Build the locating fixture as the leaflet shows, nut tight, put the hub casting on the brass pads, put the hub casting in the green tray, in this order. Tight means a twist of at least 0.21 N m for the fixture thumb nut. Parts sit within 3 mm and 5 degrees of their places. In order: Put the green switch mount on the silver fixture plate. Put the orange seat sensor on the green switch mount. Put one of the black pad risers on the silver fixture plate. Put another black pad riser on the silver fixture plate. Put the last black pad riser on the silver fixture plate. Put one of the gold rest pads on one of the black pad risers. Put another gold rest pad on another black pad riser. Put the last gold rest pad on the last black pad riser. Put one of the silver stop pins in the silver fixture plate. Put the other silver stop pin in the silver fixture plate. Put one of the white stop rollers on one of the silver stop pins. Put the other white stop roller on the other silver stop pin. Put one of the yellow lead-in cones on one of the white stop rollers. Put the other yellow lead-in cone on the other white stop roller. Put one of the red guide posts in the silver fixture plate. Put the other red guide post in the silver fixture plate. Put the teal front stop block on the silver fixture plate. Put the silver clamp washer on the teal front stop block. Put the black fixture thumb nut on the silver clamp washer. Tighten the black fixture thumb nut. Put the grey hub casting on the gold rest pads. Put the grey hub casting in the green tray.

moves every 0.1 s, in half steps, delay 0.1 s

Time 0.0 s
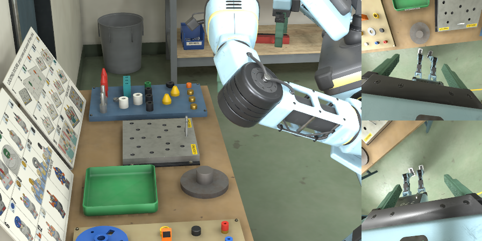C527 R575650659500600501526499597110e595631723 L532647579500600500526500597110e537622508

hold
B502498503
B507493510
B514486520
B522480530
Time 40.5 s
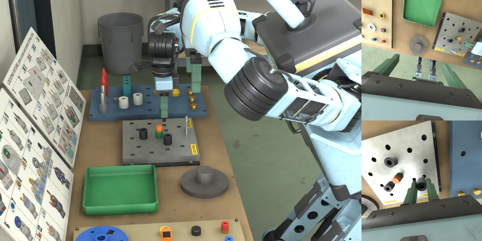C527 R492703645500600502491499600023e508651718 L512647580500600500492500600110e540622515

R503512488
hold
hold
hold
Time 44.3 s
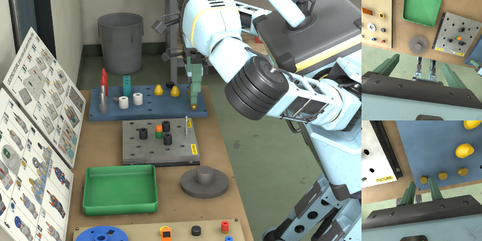C527 R514708679500600500491500600034e532655753 L512647580500600500492500600110e540622515

hold
hold
R500500500
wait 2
R500516500
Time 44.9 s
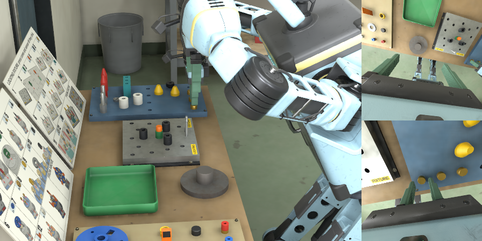C527 R514709680500600501491499600034e532656754 L512647580500600500492500600110e540622515

R500530500e501506503
R500528500
R500518500
hold
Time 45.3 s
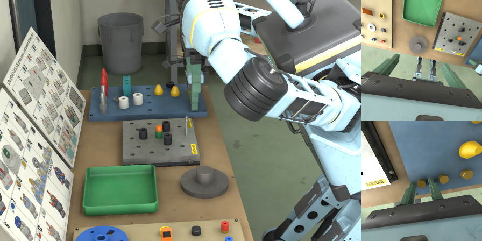C527 R514714680500600501491499600034e532657754 L512647580500600500492500600110e540622515

hold
R500500500500500500466
hold
hold
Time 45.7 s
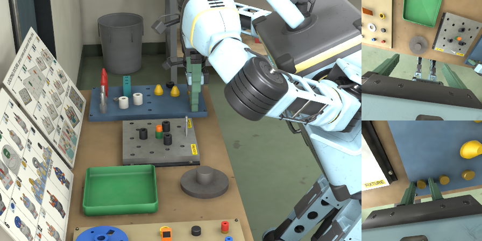C527 R514714680500600501491499600027e532657754 L512647580500600500492500600110e540622515

hold
R500498500
R500482500
R499466497
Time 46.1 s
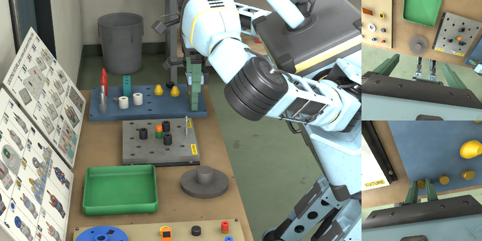C527 R514714680500600501491499600020e532657754 L512647580500600500492500600110e540622515

R494458484
R488460465
R480468438
R471478415e433482425
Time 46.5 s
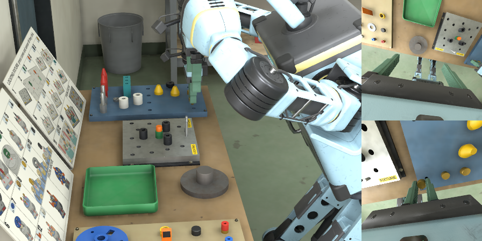C527 R513705674500600501491499600020e529654750 L512647580500600500492500600110e540622515

R466484404e432486412
R466488401498500499500e439488408
R468488401
R467488403
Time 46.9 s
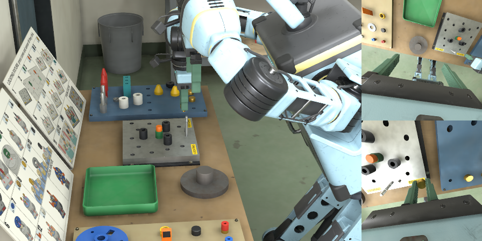C527 R505702654501600501491499600020e515651732 L511647580500600500492500600110e540622515

R467488403
R467490403
R468492408
R471498418
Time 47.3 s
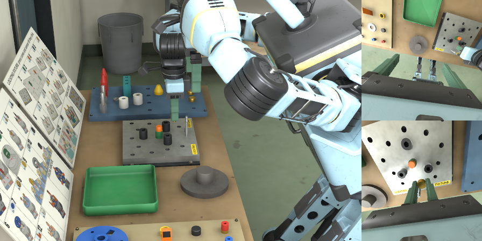C527 R498700632501600501491499600020e506649710 L512647580500600500492500600110e540622515

R479506442
R488514468
R495512487
hold
